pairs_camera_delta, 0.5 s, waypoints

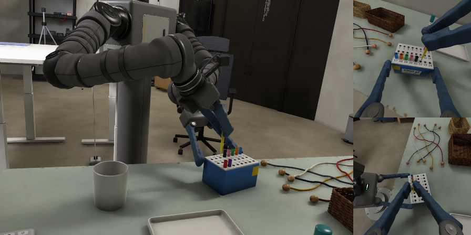R 121 29 758, 53 63 56, 53 27 -81, 8. L 117 107 816, 39 77 -51, -85 8 -53, 119. Camera 372, 8 -96 -27

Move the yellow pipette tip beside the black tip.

R: position x=-4 y=+49 z=+14 rotation rx=+0.0 ry=+0.0 rz=+0.0 grip=-1 | L: position x=+0 y=+0 z=+0 rotation rx=+0.0 ry=+0.0 rz=+0.1 grip=-11
